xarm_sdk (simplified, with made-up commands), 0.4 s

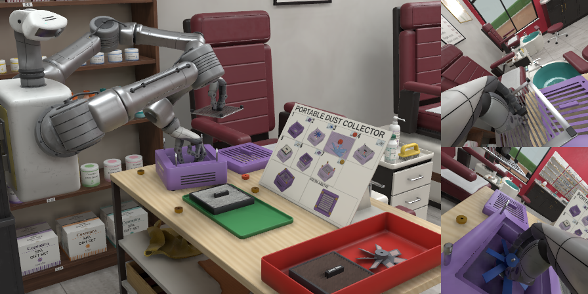R 571 78 55, 0 0 -100, 97 -25 0, 28, tips 15 28 134, 26 72 135, 6 72 135, -11 47 60. L 780 220 203, 0 0 -100, -94 -34 0, 7, tips 16 -37 134, 26 -60 135, 7 -60 134, -11 -47 60. Base. Camera -277 -1427 669, 52 80 -31, 84 -55 -1
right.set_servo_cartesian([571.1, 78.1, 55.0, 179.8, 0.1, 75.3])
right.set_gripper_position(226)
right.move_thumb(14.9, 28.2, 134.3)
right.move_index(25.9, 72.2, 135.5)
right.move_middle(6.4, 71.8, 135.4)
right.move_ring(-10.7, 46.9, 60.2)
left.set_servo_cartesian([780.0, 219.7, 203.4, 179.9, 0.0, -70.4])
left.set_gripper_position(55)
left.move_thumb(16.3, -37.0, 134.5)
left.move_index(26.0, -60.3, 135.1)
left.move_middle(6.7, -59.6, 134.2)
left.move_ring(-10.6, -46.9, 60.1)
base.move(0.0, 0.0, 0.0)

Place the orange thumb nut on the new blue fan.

right.set_servo_cartesian([586.1, 65.9, 103.9, 180.3, 0.0, 72.0])
right.set_gripper_position(291)
right.move_thumb(13.9, 24.4, 134.3)
right.move_index(26.0, 76.0, 135.5)
right.move_middle(6.4, 76.8, 135.4)
right.move_ring(-10.6, 45.3, 67.1)
left.set_servo_cartesian([779.7, 219.7, 204.0, 180.0, 0.1, -70.4])
left.set_gripper_position(0)
left.move_thumb(15.3, -57.0, 127.5)
left.move_index(24.5, -53.1, 132.1)
left.move_middle(6.1, -48.7, 128.3)
left.move_ring(-10.6, -46.3, 60.2)
base.move(-0.1, 0.0, 0.0)
